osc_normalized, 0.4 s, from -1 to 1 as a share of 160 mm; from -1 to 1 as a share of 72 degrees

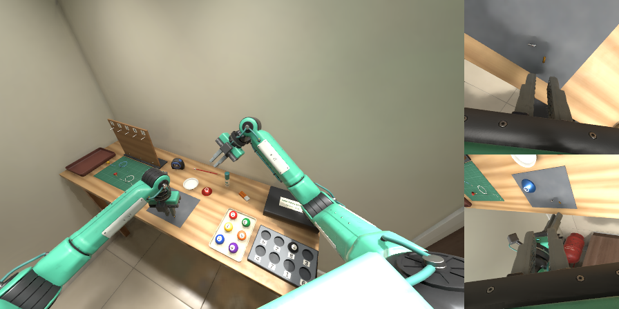R 644 -139 1044, 12 67 -74, -76 -42 -50, 16. L 598 83 860, 0 -1 -100, -35 -94 1, 16. Camera 136 -30 1506, 73 -26 -63, -34 -94 0

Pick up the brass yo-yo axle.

[-0.050, 0.234, -0.236, 0.028, 0.193, -0.066, 0.71, 0.000, -0.015, -0.163, 0.002, 0.003, 0.000, 0.71]
